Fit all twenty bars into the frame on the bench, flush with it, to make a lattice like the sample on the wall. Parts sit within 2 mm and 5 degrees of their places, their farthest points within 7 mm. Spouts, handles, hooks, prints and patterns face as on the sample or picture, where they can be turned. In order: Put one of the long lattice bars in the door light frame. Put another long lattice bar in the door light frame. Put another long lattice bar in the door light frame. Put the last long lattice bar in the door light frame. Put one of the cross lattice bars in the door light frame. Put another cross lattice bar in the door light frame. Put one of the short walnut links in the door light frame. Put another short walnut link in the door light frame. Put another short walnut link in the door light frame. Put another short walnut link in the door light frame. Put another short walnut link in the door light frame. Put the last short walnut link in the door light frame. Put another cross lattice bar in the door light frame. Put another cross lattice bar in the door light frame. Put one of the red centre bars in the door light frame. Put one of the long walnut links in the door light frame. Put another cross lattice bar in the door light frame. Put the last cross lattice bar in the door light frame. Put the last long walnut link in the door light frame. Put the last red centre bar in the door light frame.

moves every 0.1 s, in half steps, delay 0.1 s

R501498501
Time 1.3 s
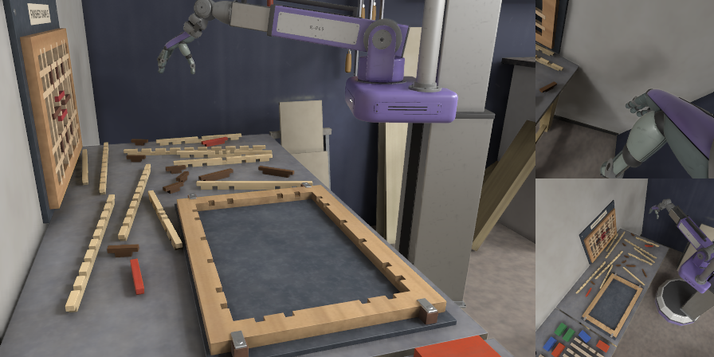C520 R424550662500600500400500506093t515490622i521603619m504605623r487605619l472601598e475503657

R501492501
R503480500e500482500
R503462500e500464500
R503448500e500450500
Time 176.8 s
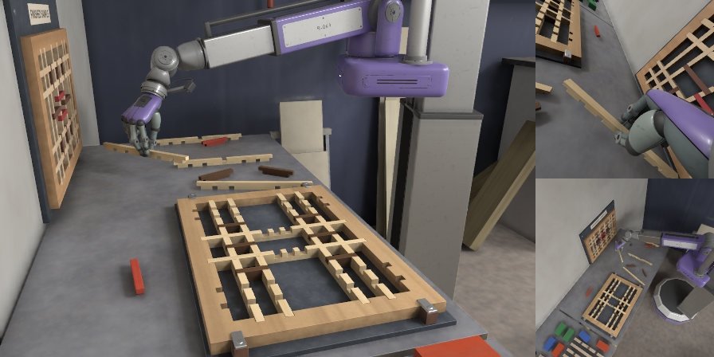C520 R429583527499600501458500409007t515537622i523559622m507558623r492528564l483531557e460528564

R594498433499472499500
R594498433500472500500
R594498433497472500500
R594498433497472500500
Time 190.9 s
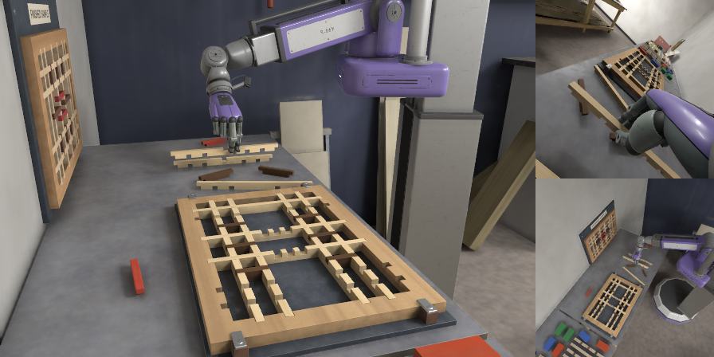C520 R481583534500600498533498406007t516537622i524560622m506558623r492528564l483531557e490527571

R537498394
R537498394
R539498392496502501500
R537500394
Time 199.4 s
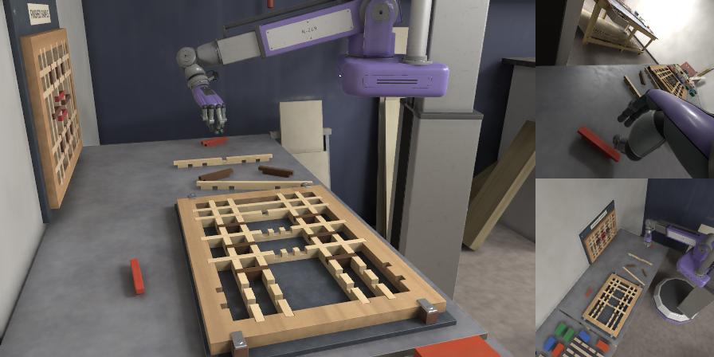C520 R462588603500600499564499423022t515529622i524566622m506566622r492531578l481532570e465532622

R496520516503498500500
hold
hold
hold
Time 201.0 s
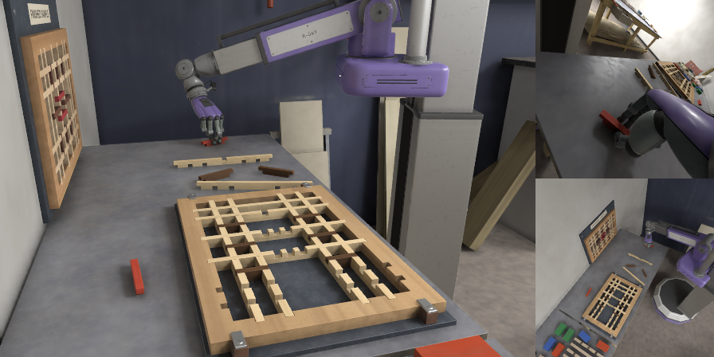C520 R460597607500600500565500424012t515534622i524563623m506560623r492531578l481532570e463539625

Rt500499500i500498500m500500499
Rt500505498i499501500m500497498r500500499l501500500
Rt501510496i499499500m499494497r500499497l501500498
Rt501513495i499497499m499492497r500499496l502499496
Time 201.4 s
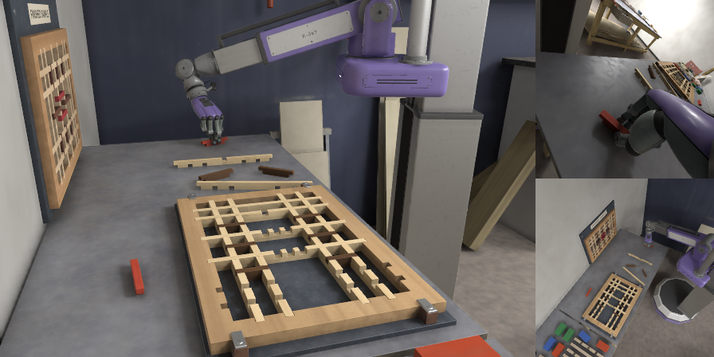C520 R460597607500600500565500424010t515535622i524560622m507559623r492531578l482532570e463539625

Rr500499496
Ri499495499r500499496l502499496
Rr500499496l502499496
Rr500499496l501499496
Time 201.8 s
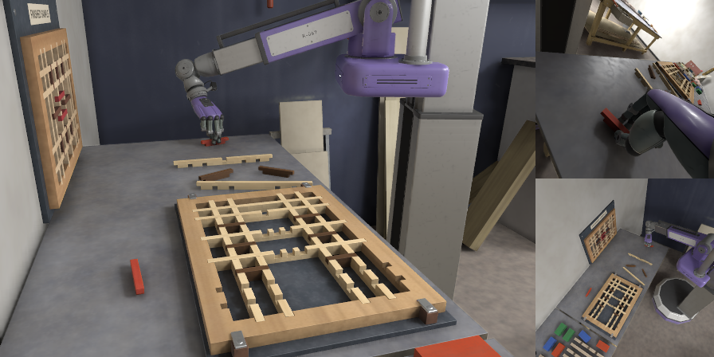C520 R460597607500600500565500424008t516537622i523561622m506558623r492530574l483531566e463539625

Rr500499496l501499496
R501486501t501516494i500493498m500490496r500499496
R501464501t501517493r500499496l500500498
R503448483499506501500m499489495r500499496l500501498
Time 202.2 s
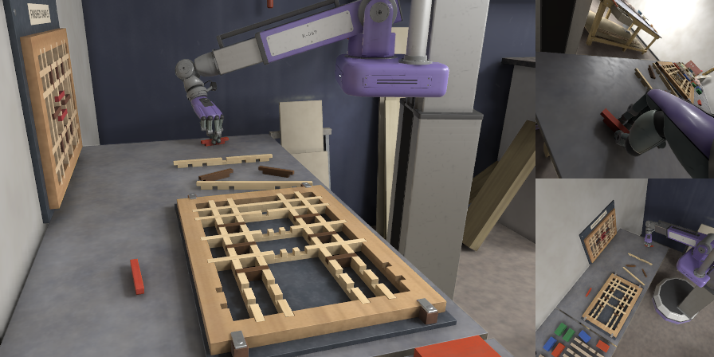C520 R460597607500600500565500424008t516536622i523561622m506558623r492529570l484530561e463539625

R505448455499514501500t501518493r500499496
R506460422499522499500i498493498r500500496l500501499
R509476400499528499500l500501499
R510488387497530500500t501517493
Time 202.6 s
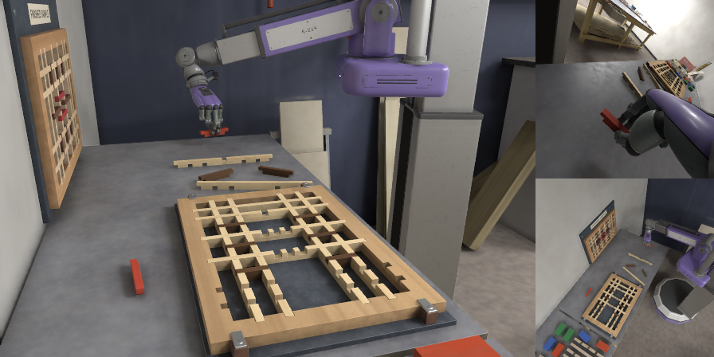C520 R461587599500600500558500419007t515537622i524560622m506558623r492528566l483530558e466531620

R513494381497532500500
R513498381496532499500r499501498l501500500
R515498382496534499500
R516498384496534501500
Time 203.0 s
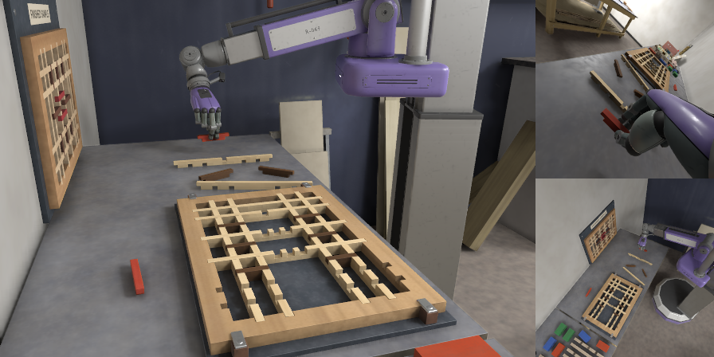C520 R463586576501600500540499408007t515537622i523560622m506558623r492528565l483531557e472530604

R519498384496534501500
R522500384496532501500
R522500384497532500500
R525500384496532501500
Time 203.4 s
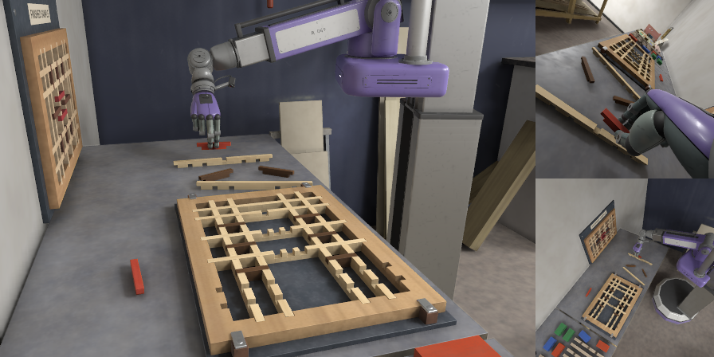C520 R466586553500600498518498402007t515537622i523560622m506558623r492529564l483531557e480530588

R526498385496534501500t500517493
R529498385496534501500
R529498385496534501500
R532500385496534501500
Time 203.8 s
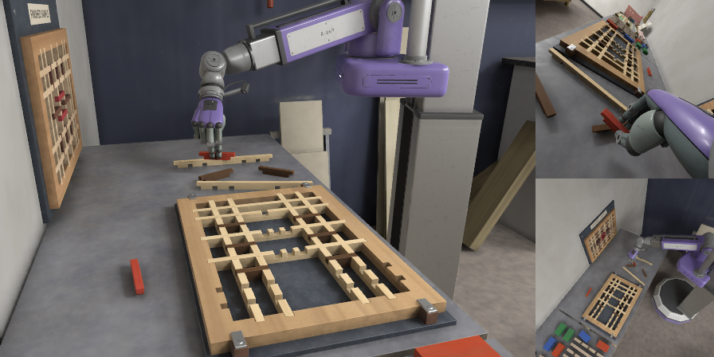C520 R470585530500600497496497400007t515537622i523560622m506558623r492529564l483531557e489530571

R533500387496534501500
R536500387496534501500
R537498388496534501500
R540498388496534501500
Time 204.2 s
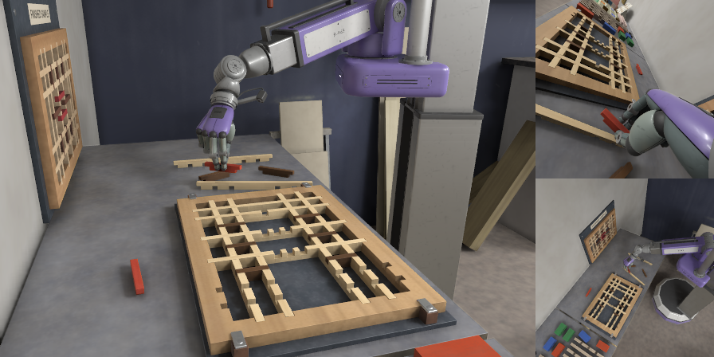C520 R476586507499600496473496404007t515537622i523560622m506558623r492529564l483531557e500530552

R543498388496536501500
R547500389497536503500
R550498389497536503500
R550498392497536503500
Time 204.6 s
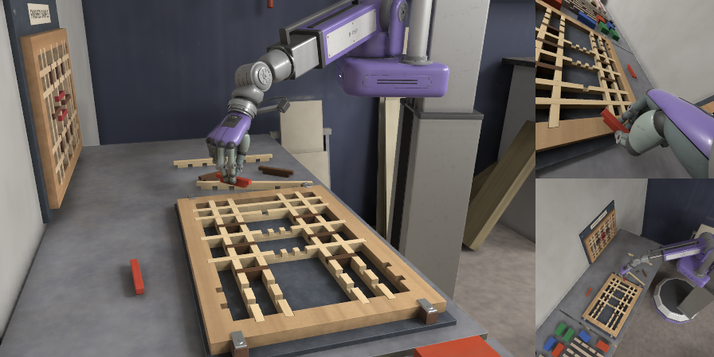C520 R483586487497600495454494412007t515537622i523560622m506558623r492529564l483531557e512531532

R553498395496536501500t499516493
R556498398496536501500
R559498398496536501500
R561498398499538501500
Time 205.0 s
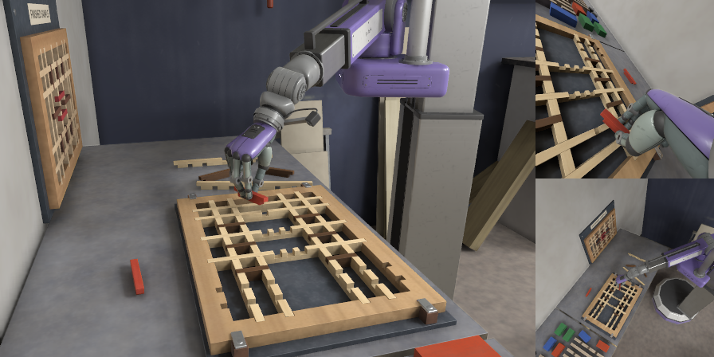C520 R494586463494600495432492428007t514537622i523560622m506558623r492529564l483531557e525532510

R563500402499538501500
R563502410499536501500
R557504422497532503500
R546508442499524501500
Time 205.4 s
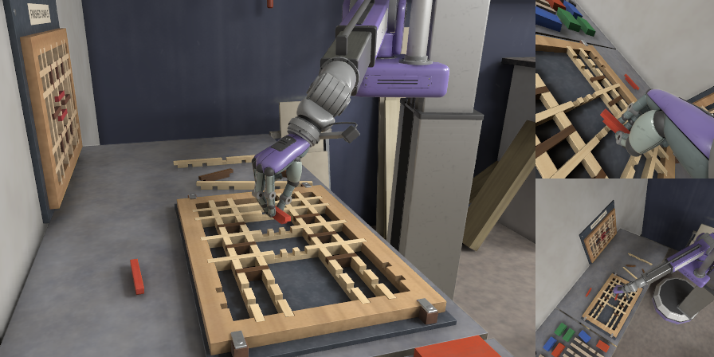C520 R506586443492600496416491447007t514537622i523560622m506558623r492529564l483531557e540533487

R532516462497516500500
R515516481499510499500
R506508494
hold
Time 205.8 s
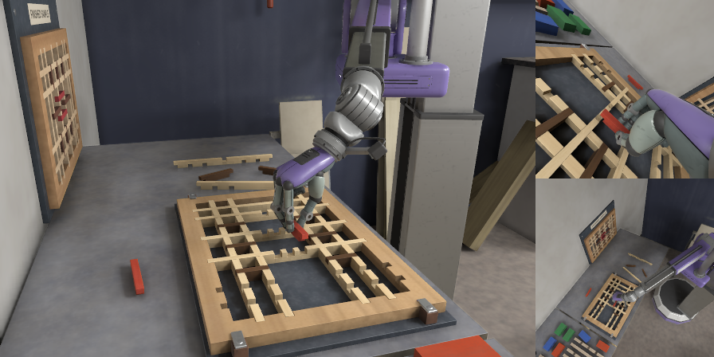C520 R513589434491599496409490459007t514537622i523560622m506558623r492529564l483531557e548536475

hold
hold
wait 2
R497498503
hold
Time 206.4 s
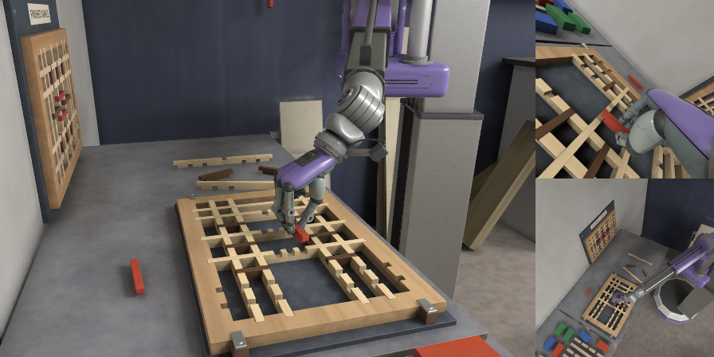C520 R514589434491600496409490459007t514537622i523560622m506558623r492529564l483531557e548536475

hold
hold
R500502500506506497500
R499506499508512494500
R499508499506510494500
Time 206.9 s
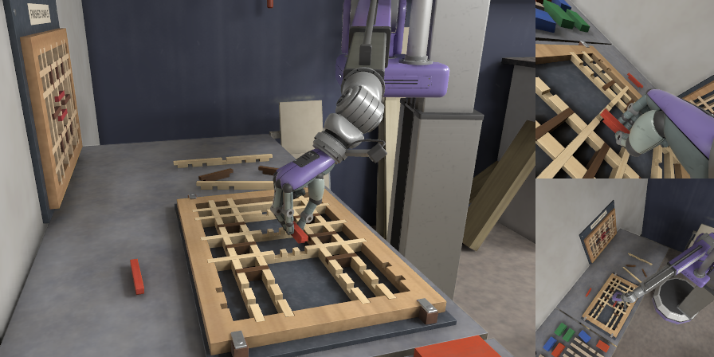C520 R513590434492600499408492461007t514537622i523560622m506558623r492529564l483531557e547536474

R499510501500504497500
R500514503t501516494
R500514503
R500512503
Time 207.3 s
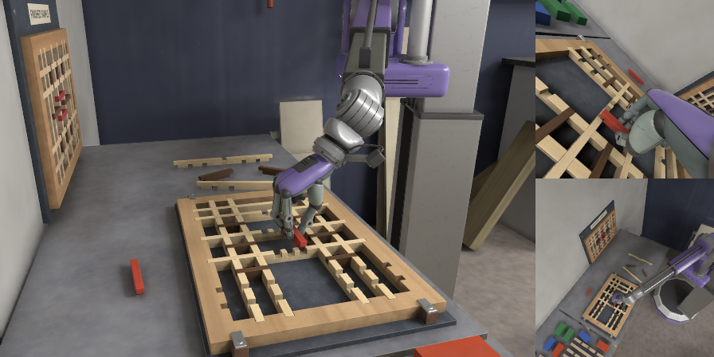C520 R513592434494600500407494464007t514536622i523560622m506557623r492529564l483531557e547537472

R499506501
hold
hold
R499504501499502499500t502525489i499489497m499485493r500500499
R500504500497502497500t503530485i498487496m499483491
